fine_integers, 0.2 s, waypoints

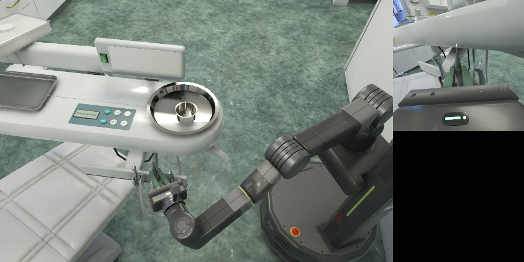R 85 794 805, 98 16 -13, 15 -99 -4, 16. Camera -451 855 1663, 60 -22 -77, -32 -95 2
8522,79354,80514,-22593,-1296,-19802,1594

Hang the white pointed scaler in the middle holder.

8563,79299,80555,-22576,-1292,-19829,0
